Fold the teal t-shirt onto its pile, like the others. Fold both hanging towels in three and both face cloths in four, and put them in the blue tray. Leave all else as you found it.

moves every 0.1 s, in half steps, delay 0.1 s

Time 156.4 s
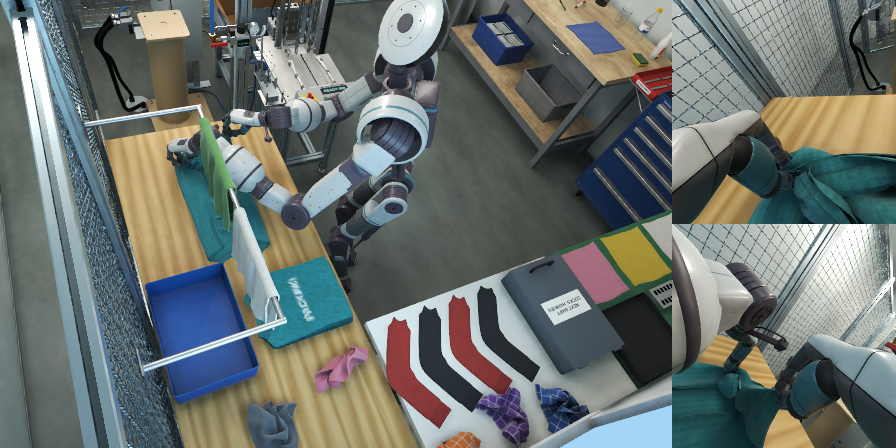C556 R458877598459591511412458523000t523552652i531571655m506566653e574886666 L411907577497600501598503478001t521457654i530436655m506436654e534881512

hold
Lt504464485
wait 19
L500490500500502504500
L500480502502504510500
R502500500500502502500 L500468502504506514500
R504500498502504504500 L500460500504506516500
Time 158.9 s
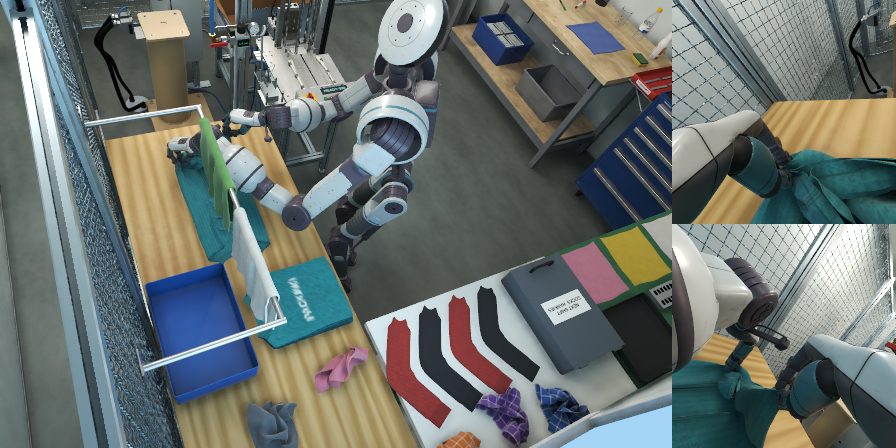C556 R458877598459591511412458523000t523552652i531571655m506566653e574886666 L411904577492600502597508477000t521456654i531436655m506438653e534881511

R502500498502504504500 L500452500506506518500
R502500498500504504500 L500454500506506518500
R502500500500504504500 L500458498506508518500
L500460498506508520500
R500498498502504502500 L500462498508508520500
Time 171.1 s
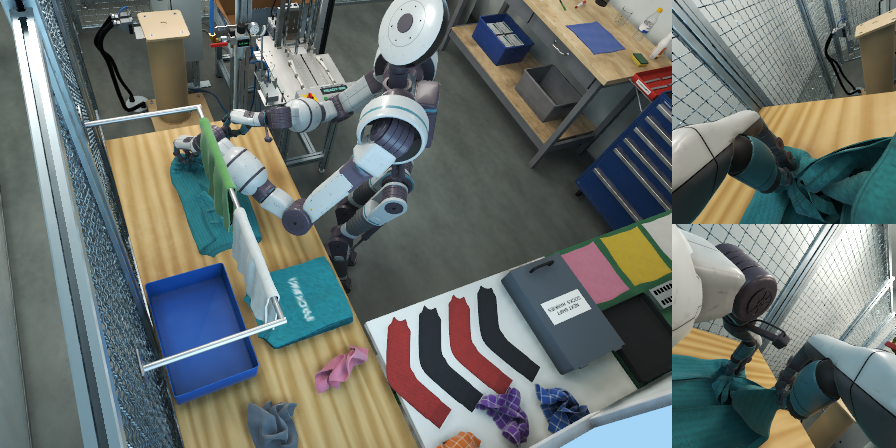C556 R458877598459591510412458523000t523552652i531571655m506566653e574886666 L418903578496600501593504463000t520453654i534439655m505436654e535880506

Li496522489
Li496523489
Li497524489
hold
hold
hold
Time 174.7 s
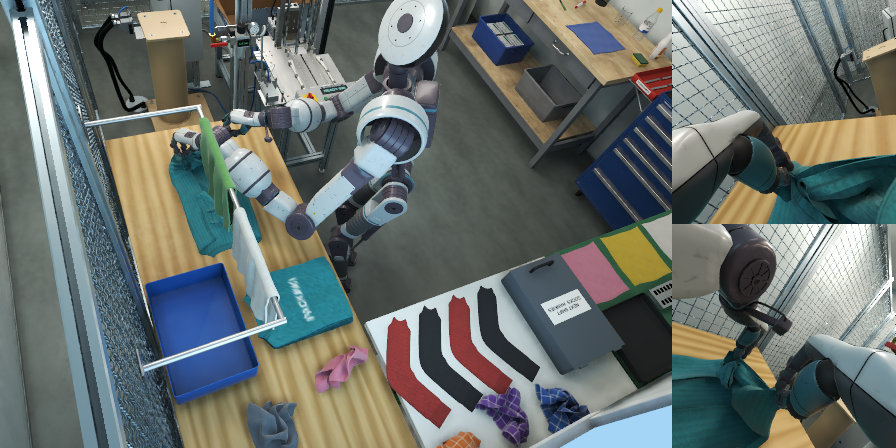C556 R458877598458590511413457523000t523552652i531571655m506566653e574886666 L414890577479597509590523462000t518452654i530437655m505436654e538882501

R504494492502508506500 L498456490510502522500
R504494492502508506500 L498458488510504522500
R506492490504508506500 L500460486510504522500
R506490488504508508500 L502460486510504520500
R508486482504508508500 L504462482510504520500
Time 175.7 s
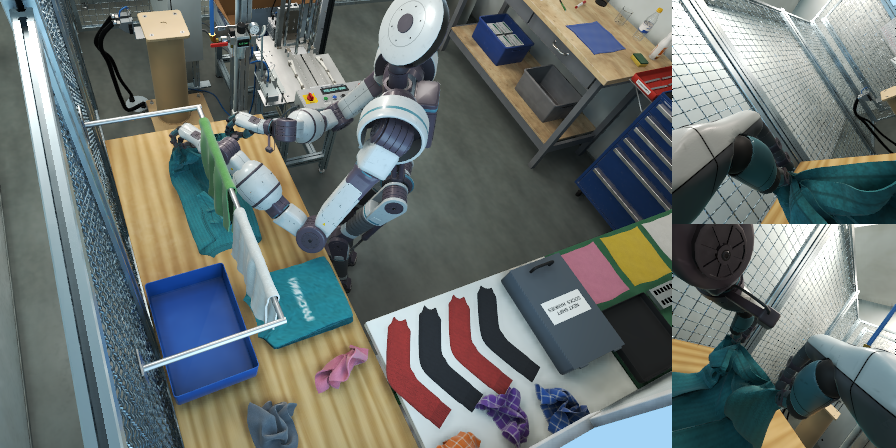C556 R461871592450584521422446532000t523552652i531571655m506566653e573889655 L414870570449583525574556463000t518452654i530437655m505436654e549883489

R500500502
hold
hold
hold
hold
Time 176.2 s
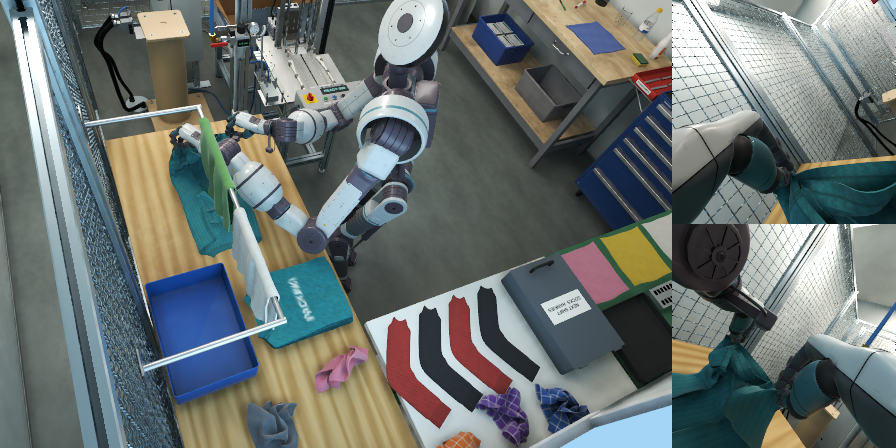C556 R461871592450584521422446532000t523552652i531571655m506566653e573889655 L414870570449582526573557464000t518452654i530437655m505436654e550883489

R500500500500500502500
L500500500
hold
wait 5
B499501500
B497505500
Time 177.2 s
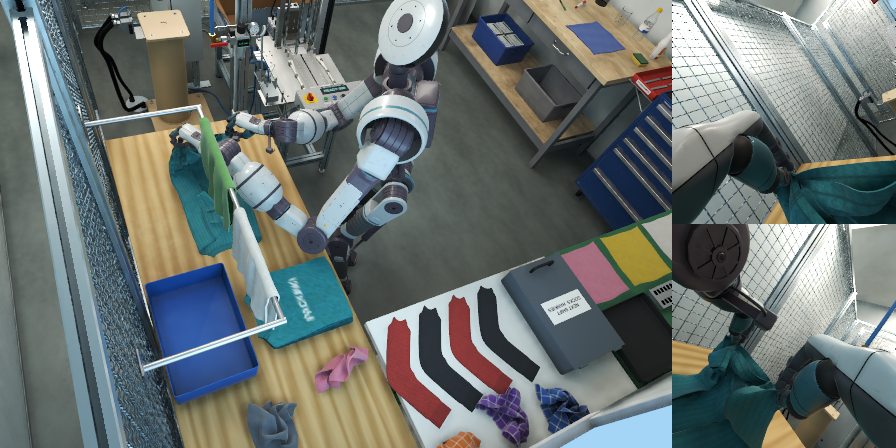C556 R461871592450584521423445532000t523552652i531571655m506566653e574889655 L414870570449582526573557464000t518452654i530437655m505436654e550883488

B494512500
B491519500
B487524500
B484528500
B483532500
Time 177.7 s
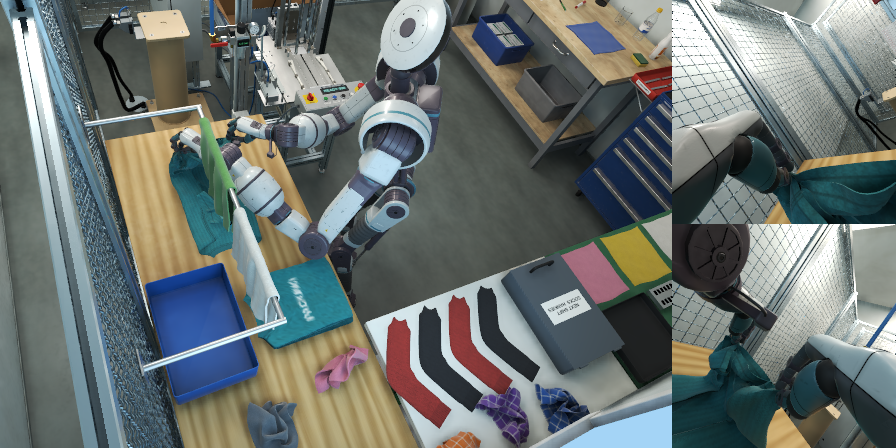C556 R463871584450584521423445532000t523552652i531571655m506566653e576889647 L416870563449582525573557463000t518452654i530437655m505436654e552883481

B482535500
B481536500
B481535501
B482533501
B484530500
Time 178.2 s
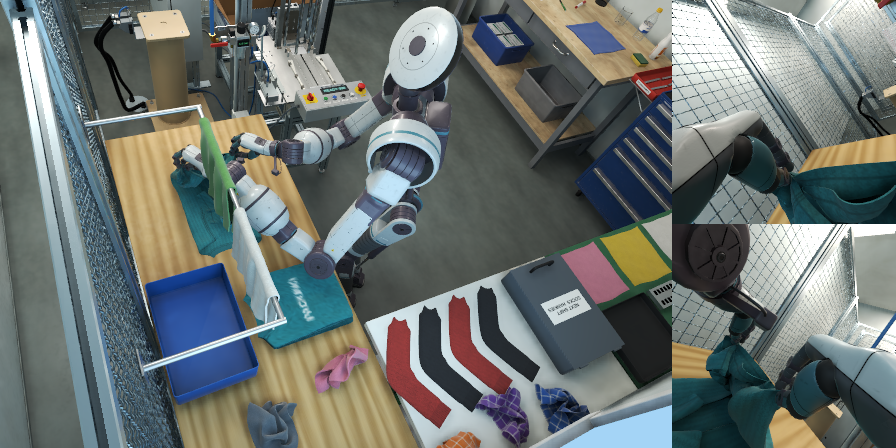C556 R469871564450584521423445532000t523552652i531571655m506566653e582889628 L422870542449582526573557464000t518452654i530437655m505436654e558883461

R500500504 B486527500
Re494496506 B488522500
B491516500
B495509500
hold
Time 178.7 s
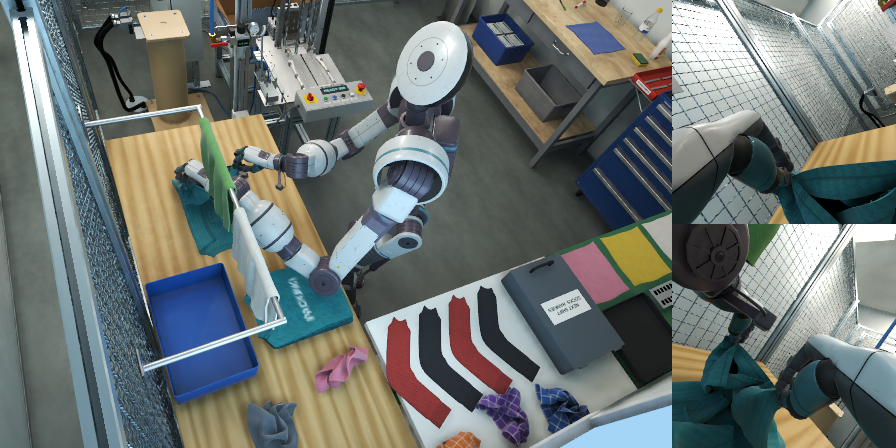C556 R474871549449584521423445532000t523552652i531571655m506566653e585889614 L426870528449582526573557464000t518452654i530437655m505436654e562883447

hold
hold
hold
hold
hold
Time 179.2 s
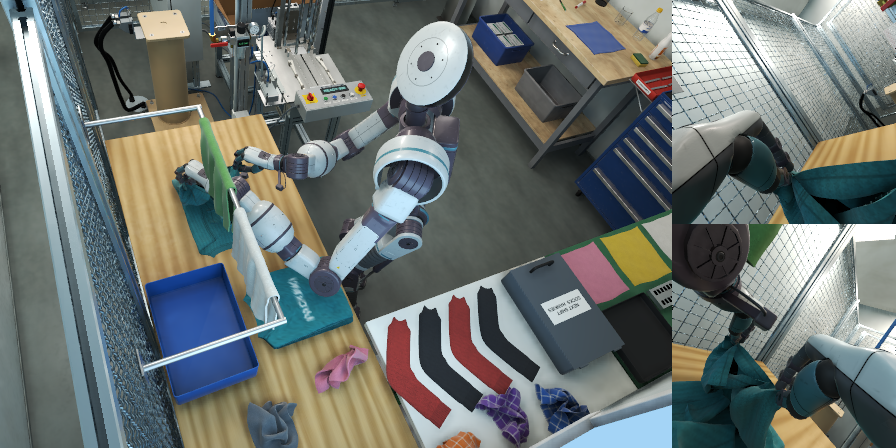C556 R474871549450584521423445532000t523552652i531571655m506566653e585889613 L426870528449582525573557464000t518452654i530437655m505436654e562883446

hold
hold
hold
hold
hold
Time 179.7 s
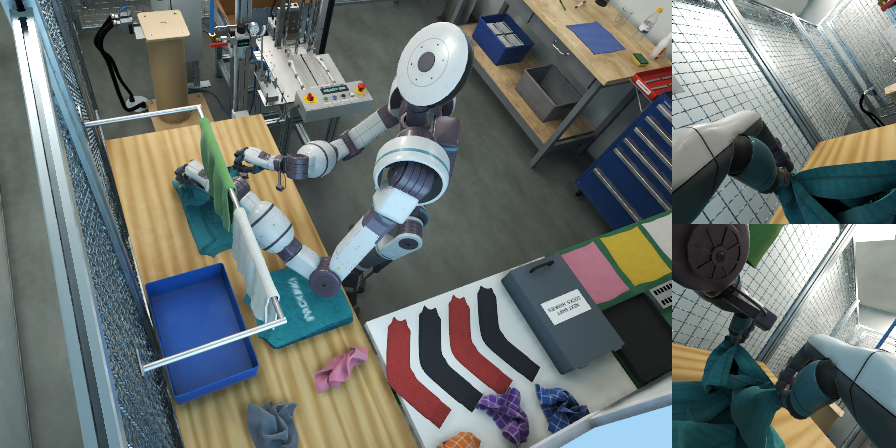C556 R474871549450584521423445532000t523552652i531571655m506566653e585889613 L426870527449582525573557464000t518452654i530437655m505436654e562883446

R504504490 L504504490
R508510482 L508510480
R512518470 L514518466
R516522460 L519520458
R519522456 L521522454
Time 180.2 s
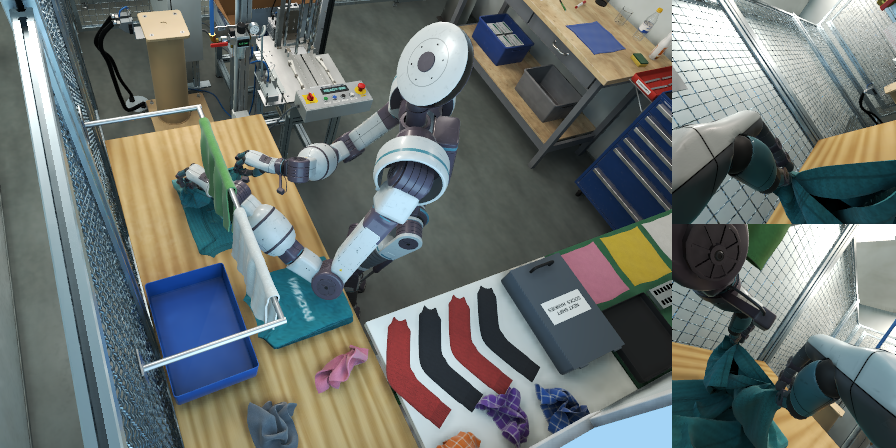C556 R475873546450584521423445532000t523552652i531571655m506566653e586890611 L428872524449582525574557464000t518452654i530437655m505436654e565883442

R519524456e506506474 L521526454
R516528460e506506476 L519528454500498500500
R516528460e508508474 L517528456
R518528460e510508472 L519530456
R518528460500500498500e510506474 L519528456
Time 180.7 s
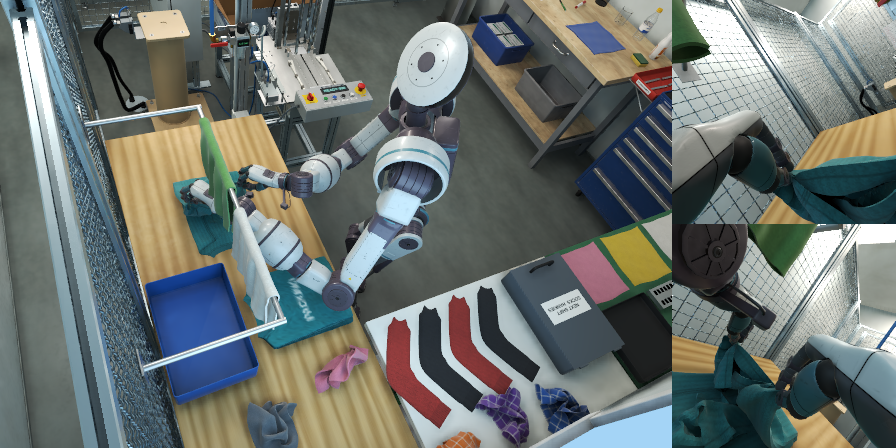C556 R480880534449584521423445532000t523552652i531571655m506566653e589892603 L433879512448582525574557464000t518452654i530437655m505436654e574882432

R517530458498500498500e510506474 L519530458500500498500
R517532458498500498500 L517532458498498498500
R516534460 L517534458498498498500
R516532462498498498500 L516534460
R516534462498498496500 L516534460500498496500
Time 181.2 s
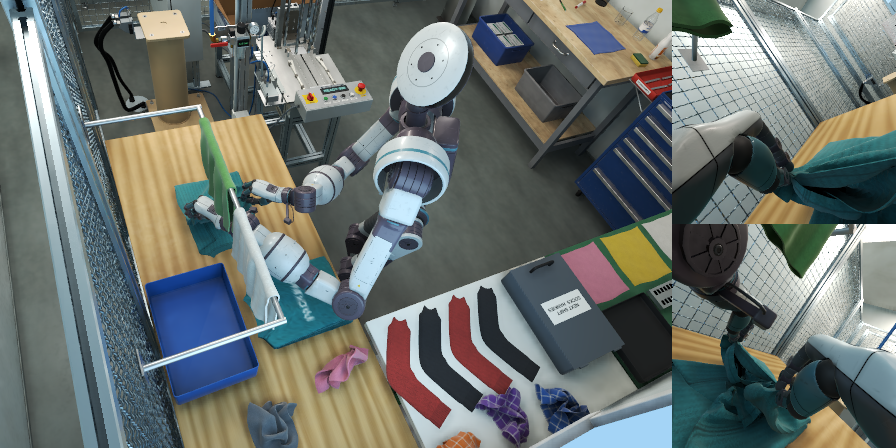C556 R485888523451584521422446532000t523552652i531571655m506566653e592894596 L438887500449583524575556464000t518452654i530437655m505436654e583879423

R516536462 L516536462498498496500
R516538464498498498500e508502482 L516536462498500496500
R514538466498498496500 L514538464498500496500
R512538468498496494500 L514540464498500496500
R512538468498496494500 L514540468498500494500
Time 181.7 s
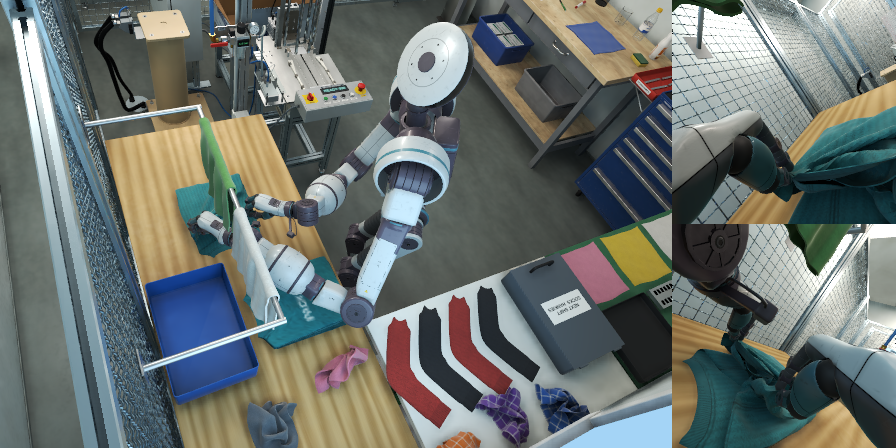C556 R489898514453586519420449532000t523552652i531571655m506566653e595895591 L442896490451584523576554464000t518452654i530437655m505436654e589876415

R510532476498498494500 L510532472498500494500
R508524486 L506524482498500496500
R502512494498500498500 L502514492498500498500
hold
R500500500
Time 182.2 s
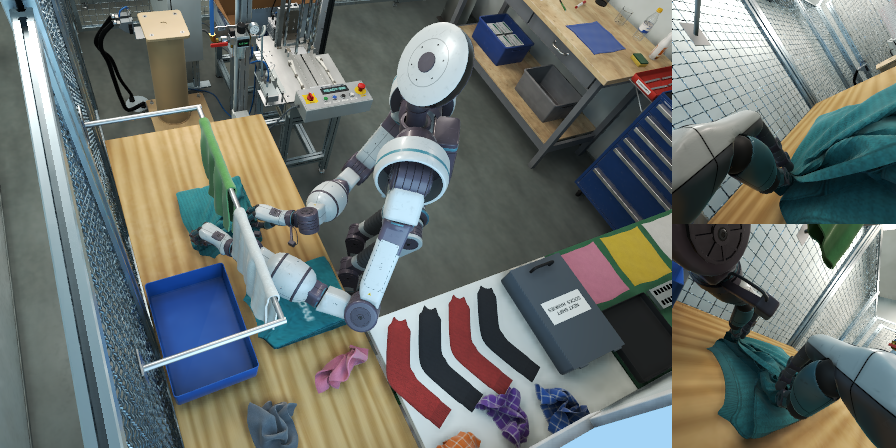C556 R491905508456588517418453531000t523552652i531571655m506566653e597895587 L445904484454586521578550463000t518452654i530437655m505436654e591873411

hold
hold
hold
Rt501522490i498482492m500495498 Lt506469487i498519492m502507496
Rt499501498i498499498m500509501 Lt504492495i499499498m501492499
Rt498477502i499518500m500518501 Lt502519500i499475501m501479500
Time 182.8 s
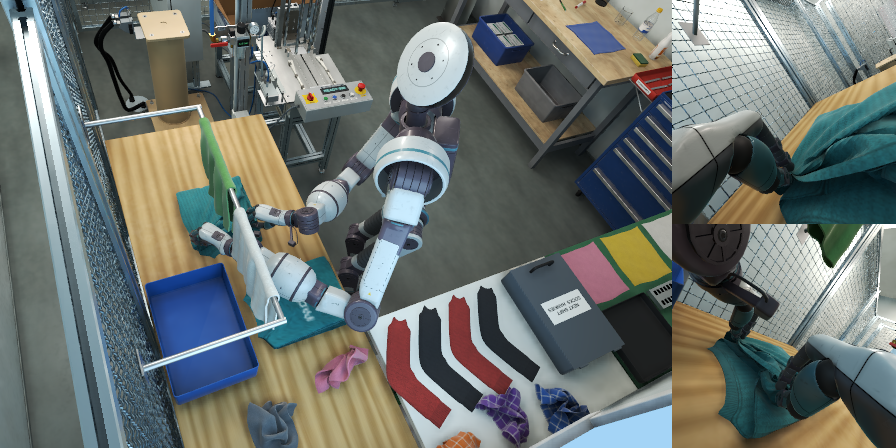C556 R491905508456588517417453531000t523552652i531571655m506567653e598895587 L444904484455587521578550463000t519452654i533438655m506435655e591873411

Rt498468502i499524500m500523501 Lt502526500i498470501m500474501
Rt499469502i500524501m500518501 Lt502531500i498474499m500480500
Rt500485500i500511500m500514501 Lt501516500i499484499m500486500
Lt500505500i499493499
Rm500504500 Li500497500m500496500
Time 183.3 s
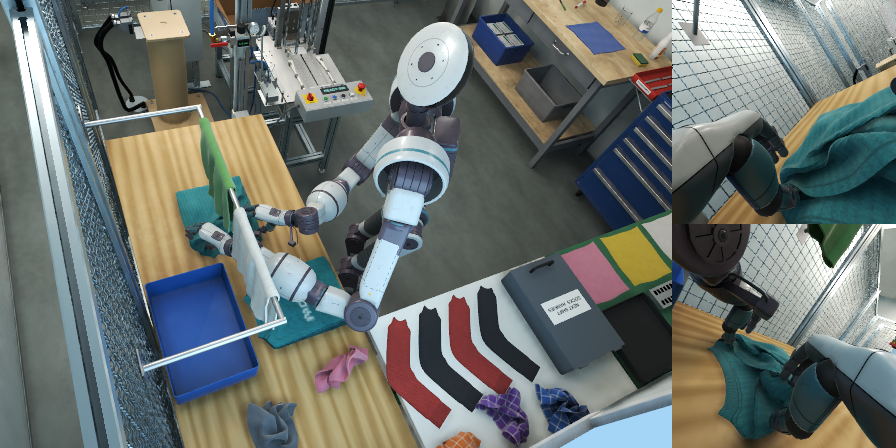C556 R491905508456588517417453531054t521520653i530596655m506594655e598895587 L444904484455587521578550463055t521481653i530405655m506406654e591873411

Lm500499500
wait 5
R500500500500500498500 L502500500498500498500
R500502498498502494500 L502502498496500492500
R500504494494504488500e484496490 L502504498494502486500
R502506488492504482500e466490494 L500504496492504482500
